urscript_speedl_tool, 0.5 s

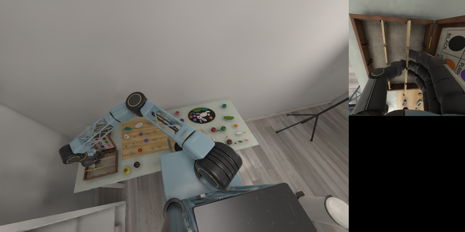R -581 929 200, -3 99 10, -23 -10 97, 0, tips 0 -11 175, 30 10 177, 0 10 178, -30 10 178. Base. Head -12 57. Camera 987, 0 84 54, 100 0 0

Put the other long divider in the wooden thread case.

speedl(in_tool([0.001, -0.001, 0.009, 0.00, 0.00, 0.00]), a=5)
rq_move(255)
set_thumb([0.000, 0.000, 0.000])
set_index([0.000, 0.000, 0.000])
set_middle([0.000, 0.000, 0.000])
set_ring([0.000, 0.000, 0.000])
set_base([0.000, 0.000, 0.000])
set_head([0.00, 0.00])
